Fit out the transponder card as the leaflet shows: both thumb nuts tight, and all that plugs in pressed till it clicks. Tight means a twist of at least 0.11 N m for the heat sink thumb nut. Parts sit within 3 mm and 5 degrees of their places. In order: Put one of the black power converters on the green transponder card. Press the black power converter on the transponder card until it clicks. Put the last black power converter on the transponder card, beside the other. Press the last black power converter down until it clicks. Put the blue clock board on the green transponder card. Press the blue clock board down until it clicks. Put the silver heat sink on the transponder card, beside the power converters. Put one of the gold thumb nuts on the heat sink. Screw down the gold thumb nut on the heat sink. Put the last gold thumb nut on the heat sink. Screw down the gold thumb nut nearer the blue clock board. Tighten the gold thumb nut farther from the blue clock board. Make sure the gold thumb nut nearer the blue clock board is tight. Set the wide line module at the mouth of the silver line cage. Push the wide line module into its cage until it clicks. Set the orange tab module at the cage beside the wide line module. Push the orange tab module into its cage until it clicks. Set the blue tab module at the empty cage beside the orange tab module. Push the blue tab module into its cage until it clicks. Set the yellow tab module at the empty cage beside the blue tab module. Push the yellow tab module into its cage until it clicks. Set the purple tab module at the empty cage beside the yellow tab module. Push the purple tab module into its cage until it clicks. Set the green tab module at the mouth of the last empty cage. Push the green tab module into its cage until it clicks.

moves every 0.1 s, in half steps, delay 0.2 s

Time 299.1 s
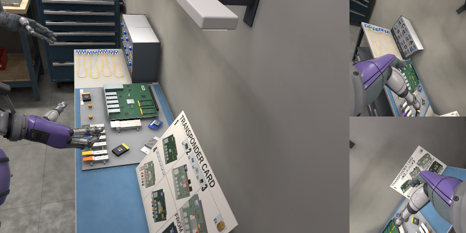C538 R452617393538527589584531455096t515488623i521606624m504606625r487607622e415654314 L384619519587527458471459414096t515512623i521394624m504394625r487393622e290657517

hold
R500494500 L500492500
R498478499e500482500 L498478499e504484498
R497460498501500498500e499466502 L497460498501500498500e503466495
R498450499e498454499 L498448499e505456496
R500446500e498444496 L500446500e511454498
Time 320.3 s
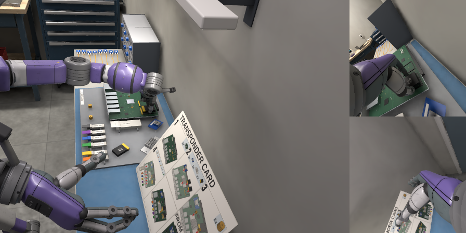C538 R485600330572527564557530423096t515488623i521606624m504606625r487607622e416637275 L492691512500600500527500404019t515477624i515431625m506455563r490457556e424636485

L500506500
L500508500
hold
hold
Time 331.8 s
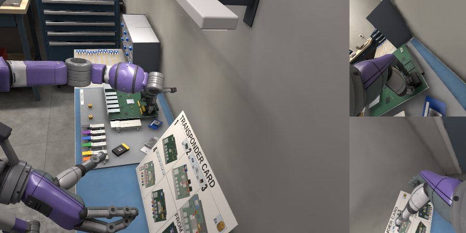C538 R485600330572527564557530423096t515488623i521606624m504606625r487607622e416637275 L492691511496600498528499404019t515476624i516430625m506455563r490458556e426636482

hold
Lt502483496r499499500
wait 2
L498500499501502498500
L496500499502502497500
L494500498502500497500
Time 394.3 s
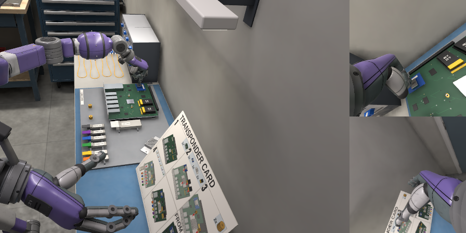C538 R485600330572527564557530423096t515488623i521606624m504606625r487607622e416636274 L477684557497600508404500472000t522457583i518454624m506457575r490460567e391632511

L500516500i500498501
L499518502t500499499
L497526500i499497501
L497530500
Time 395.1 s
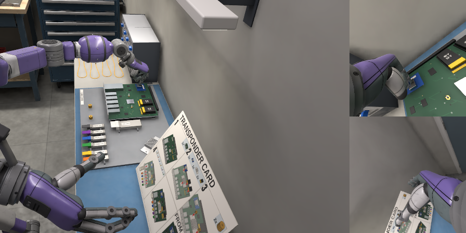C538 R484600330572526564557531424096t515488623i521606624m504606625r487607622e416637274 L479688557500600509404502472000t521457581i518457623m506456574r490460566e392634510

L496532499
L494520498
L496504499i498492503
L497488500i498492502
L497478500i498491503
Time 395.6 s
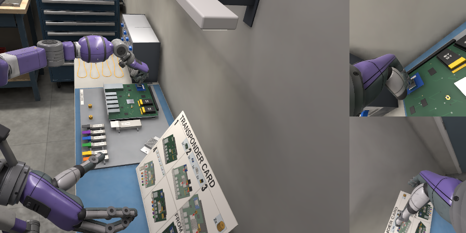C538 R485600330572527564557531424096t515488623i521606624m504606625r487607622e416637274 L478687557499600508404501472000t521457581i518455624m506456574r490460566e392634510

L496476499i499498501
L495488497i501503499
L498496499
L500500500i500503499
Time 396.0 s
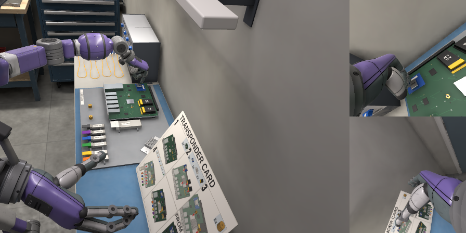C538 R485599330572526564557530423096t515488623i521606624m504606625r487607622e416636274 L477684557498600509404500472000t521456580i516447626m506456574r490460566e391632511

Li499498501
Li500498501
hold
hold
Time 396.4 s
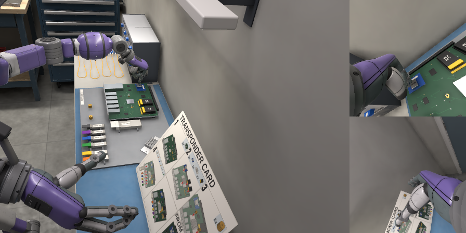C538 R485600330572527564557530423096t515488623i521606624m504606625r487607622e416636274 L477683556498600508404500472000t521456580i517453624m506456574r490460566e391632511

Lt499499502i499497501
Lt499502518i498483504
Lt497519538i497462504
Lt495542540i498451499
Lt496552524i500459495
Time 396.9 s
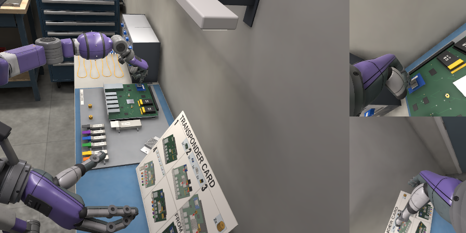C538 R485600330572527564557530423096t515488623i521606624m504606625r487607622e416636274 L477683556498600509404500472000t520459599i516435628m506456574r490460566e391632511

hold
Lt499520498
hold
hold
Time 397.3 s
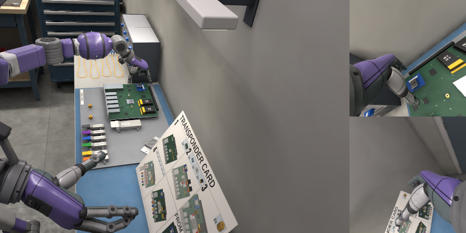C538 R485600330572527564557530423096t515488623i521606624m504606625r487607622e416636274 L477683556498600508404500472067t516509624i515398625m506456574r490460566e391632511

hold
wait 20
L503486485498496499500t500491502i500505501
L509474467497490498500t500485501i500510500
L515474437495484497500t500485501i500510500
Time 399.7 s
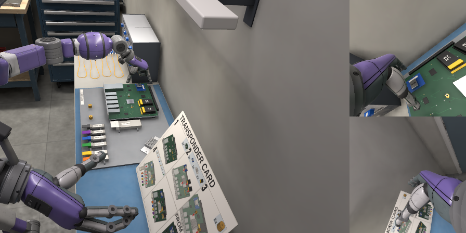C538 R485600330572527564557530423096t515488623i521606624m504606625r487607622e416636274 L478683555498600508404500471068t515511623i516399625m506456574r490460566e390632512

L522486410494482498500t500489500i500506499e483486507
L526494398494480498500t500495500i500508499
L526498394492478497500t500494500i500504500
L526500394491478496500i500505500
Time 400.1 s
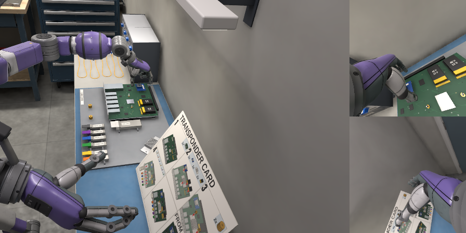C538 R485600330572527564557530423096t515488623i521606624m504606625r487607622e416636274 L482679538499600504409501459046t515494625i516411625m506456574r490460566e386629513

L528502392491478496500t500496500i500503500
L526500394491478496500t500490500i500511500m500500497r500499498
L526500394492478497500t500498500i500503500m500500499r500500499e539502483
L526502394493478495500t500502500i500498500m500500501e547502479
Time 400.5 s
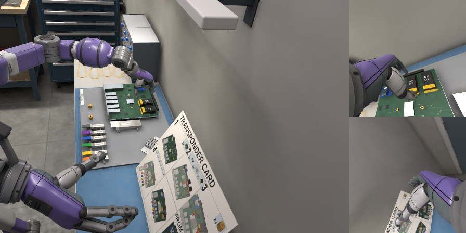C538 R485600330572527564557530423096t515488623i521606624m504606625r487607622e416636274 L487679514502600498417501444036t515488625i516418625m506456574r490460566e391631511

L526502394493478495500m500500502r500500501e549506476
L525502395493480495500e555510471
L525500395493480495500e557510464
L526502394495478494500e563510456
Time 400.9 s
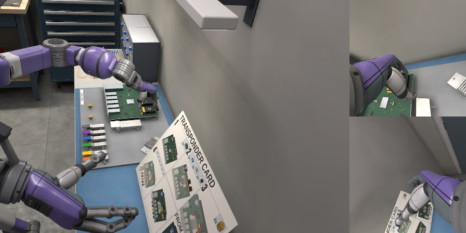C538 R485600330572527564557530423096t515488623i521606624m504606625r487607622e416636274 L493679491506600495427501432039t515490625i516417625m506456574r490460566e402632506

L525504395495478494500
L522510410495482494500
L518516422496484495500
L513526443497486498500
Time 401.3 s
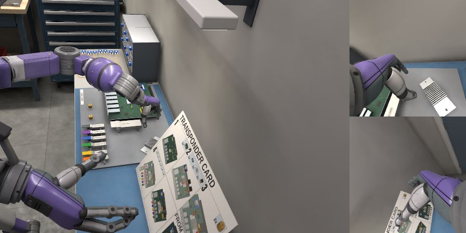C538 R485600330572527564557530423096t515488623i521606624m504606625r487607622e416636274 L498680469512599492438501421039t515490625i516416625m506456574r490460566e414635496

L509532460497490498500
L505528479497494498500
L501522491498496499500
L501512498
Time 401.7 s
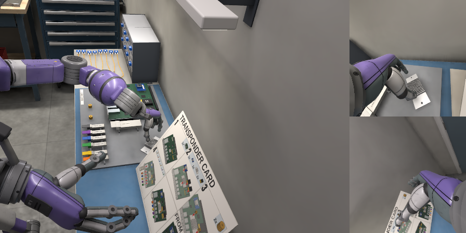C538 R485600330572527564557530423096t515488623i521606624m504606625r487607622e416636274 L500686459514599491445500416039t515490625i516416625m506456574r490460566e420639489

Le502494501
hold
hold
hold
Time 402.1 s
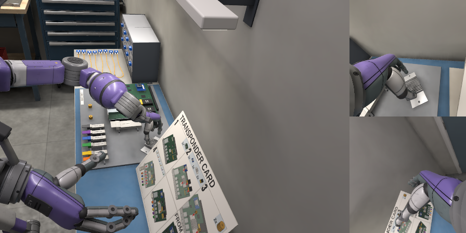C538 R485600330572527564557530423096t515488623i521606624m504606625r487607622e416636274 L501688459515598491446500416039t515490625i516416625m506456574r490460566e420639489

L500510500
L499522502
L499530502
L499530502
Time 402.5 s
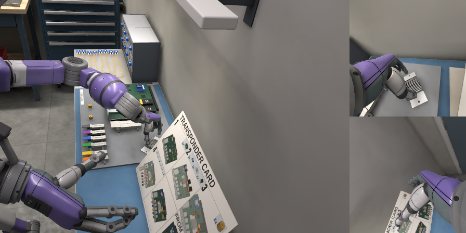C538 R485600330572527564557530423096t515488623i521606624m504606625r487607622e416636274 L501690459515598491446500416039t515490625i516416625m506456574r490460566e420640489

L498526499
L500520500
L500514500
L500510500
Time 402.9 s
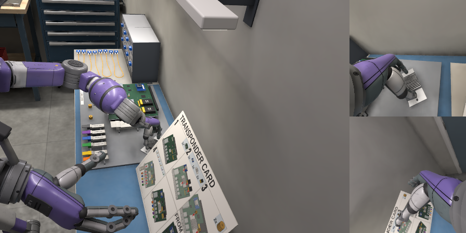C538 R485600330572527564557530423096t515488623i521606624m504606625r487607622e416636274 L500695459515598491446500416039t515490625i516416625m506456574r490460566e419643488

hold
hold
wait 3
Lt500494500i500505500
hold
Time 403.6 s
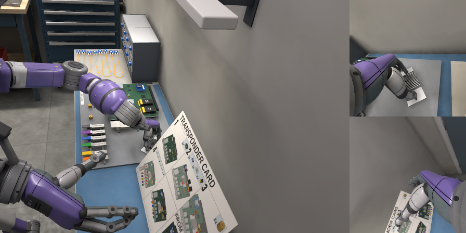C538 R485600330572527564557530423096t515488623i521606624m504606625r487607622e416636274 L500696459515598491446500416039t515490625i516417625m506456574r490460566e419644488

hold
Lt500496500i500505500
hold
Lt500501500i499500500
Lt500493499i500507499m500500499r500500499
Lt501485497i501516497m500500497r500500497
Lt501478496i502521496
Lt501480496i502520496m500500497r500500497
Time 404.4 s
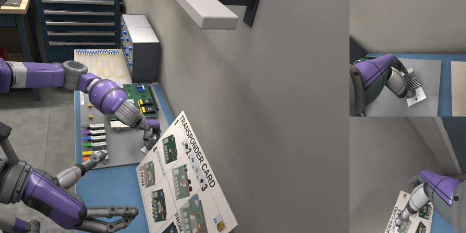C538 R485600330572527564557530423096t515488623i521606624m504606625r487607622e416636274 L500696459515598491446500416029t515484624i515424625m506456573r490460565e419644488

L500488500t501478495i503522495m500500497r500500497
L500468500m500500497
L497444508500494500500m500500497r500500497
L489422522500482500500e502460511
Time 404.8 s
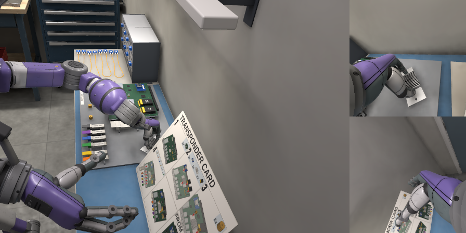C538 R485600330572527564557530423096t515488623i521606624m504606625r487607622e416636274 L500693459515598491446500416027t515483624i516424625m506456569r490460561e419643489

L477426543500474500500t502478496m500500497r500499497
L466450569500472500500
L457476588500470500500m500500497r500499498
L454490595500468500500e457490540
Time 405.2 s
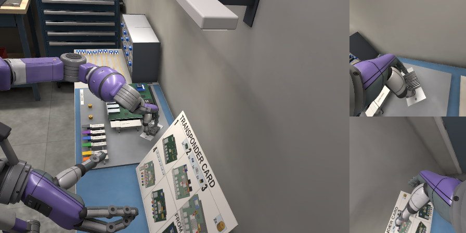C538 R485600330572526564557530424096t515488623i521606624m504606625r487607622e416636274 L496679469516598493461500408028t515483624i516424625m506456566r490459558e417636493

L453498594502468501500t502480496i502521496m500499498r500499498e456492538
L453498594502470501500t502481496i502520496e456494535
L452500596500468500500i501519496m500499498r500499499e455496532
L453500597500468500500t501482497i501518496e455496529
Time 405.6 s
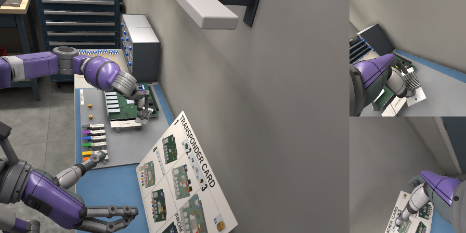C538 R485600330572527564557531424096t515488623i521606624m504606625r487607622e416637274 L486678490517598498483500401028t515483624i516424625m506456564r490458556e407635502

L454502595499468502500t501483497e458496524
L455502591499470502500t501484497i502517497e462494522
L457504588502472501500i502516497
L464508575502476501500t501485497
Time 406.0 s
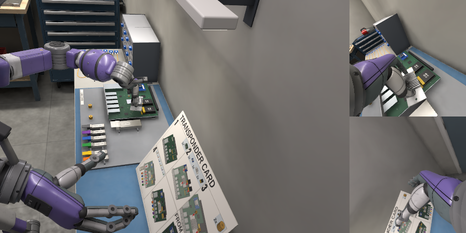C538 R485600330572527564557530423096t515488623i521606624m504606625r487607622e416637274 L476678511517598501508499400028t515483624i515424625m506455562r490457556e397634508

L471514558500478500500t501484497
L478524541500482500500t501482497i502518496
L487528525503488500500t501478496i502521495
L496524509i502522495
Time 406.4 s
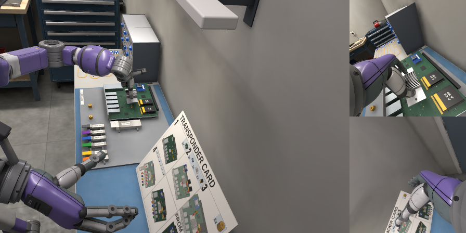C538 R485600330572527564557530423096t515488623i521606624m504606625r487607622e416636274 L469682524517599504524500403029t515483624i515424625m506455562r490457556e393635510

L500516500500498500500t502477495
Lt502479496i503521496
Lt502481496i503519496
L500500500t501482497i502518497
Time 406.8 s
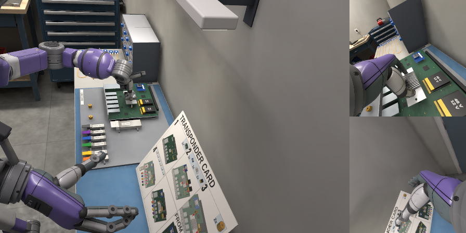C538 R485600330572527564557530423096t515488623i521606624m504606625r487607622e416636274 L469685526517598505527500404028t515483624i515425625m506455562r490457556e393636510

Lt501484498i501516497
hold
Lt501485498i502515497
Lt501487498i502513498
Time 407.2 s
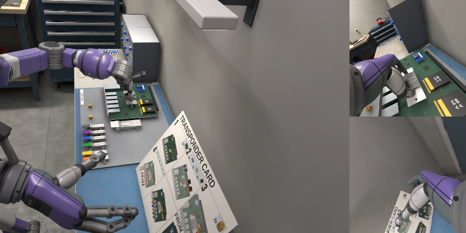C538 R485600330572527564557530423096t515488623i521606624m504606625r487607622e416636274 L469685526517598505526500404029t515483625i515425625m506455562r490457556e393636510

Lt501489498i502511498
L500500500i501511498
L502504501501502498500t501486498i501513498
L502506501t501481496i501518496m500500501
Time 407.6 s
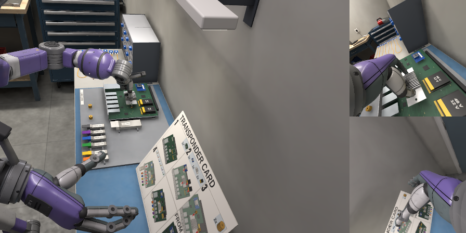C538 R485600330572527564557530423096t515488623i521606624m504606625r487607622e416636274 L469686526517598505526500404029t515484624i516424625m506455562r490457556e393636510

L502506501t501477495i502521495
L500506500t502477495i503522495
L500510500t502478496
L500512500t502480496i503521495
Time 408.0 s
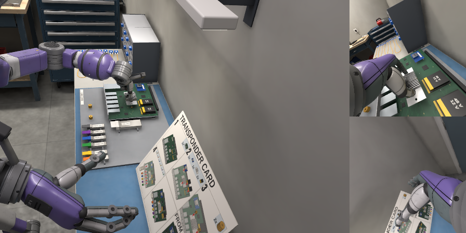C538 R485600330572527564557530423096t515488623i521606624m504606625r487607622e416636274 L469687526517598505526501403028t515483624i515425625m506455563r490457556e393637510

L500514500
L500514500t501481497i501519496
L500510500
L500506500
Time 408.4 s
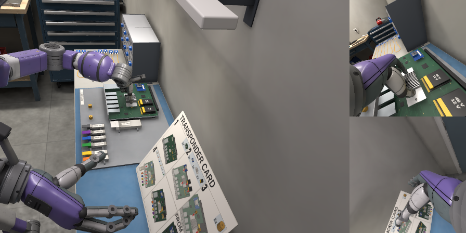C538 R485600330572527564557530423096t515488623i521606624m504606625r487607622e416636274 L469690526517598505526501403028t515483624i515425625m506455563r490457556e393638509

Lt501481497i503518497
Lt501483497i503516497
Lt500485497i502515497
Lt500486498i501514497
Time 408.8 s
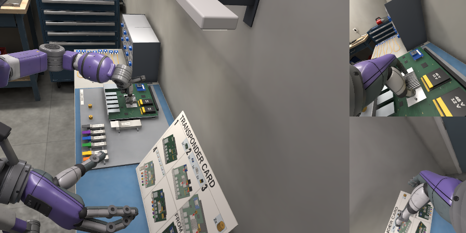C538 R485600330572527564557530423096t515488623i521606624m504606625r487607622e416636274 L469690526517598505526500403029t515483624i515424626m506455563r490457556e393638509

Lt500484498i501516497
Lt501479496i502520496
Lt502478495i503522495
Li503521495
Lt500489498i501511498
Lt500501500i499500500
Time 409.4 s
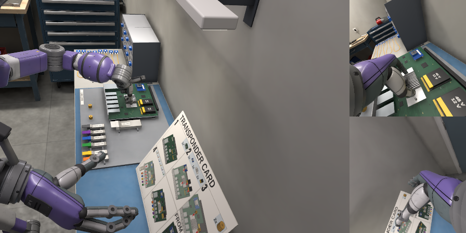C538 R485600330572527564557530423096t515488623i521606624m504606625r487607622e416636274 L469690526517598505526500403029t515484624i515424625m506455563r490457556e393638509

Lt500501500i500499500
Lt500502500i500499500
Lt500502500i500498500
Lt500503500i500498500
Lt500506500i500495500m500501504r500501504
Lm500502507r500503506
Lt500505500m500502508r500502508
Lm500500506
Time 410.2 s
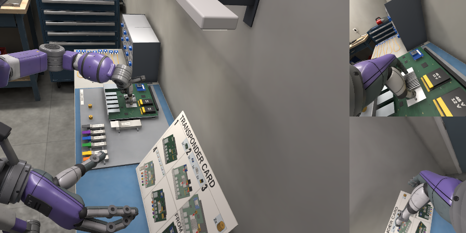C538 R485600330572527564557530423096t515488623i521606624m504606625r487607622e416636274 L469690526517598505526500403037t515489624i515418625m506456567r490459559e393638509

L501498498m500499504r500500504
L501494498
L501486498t500502501m500500502
L500476500m500500501r500500501
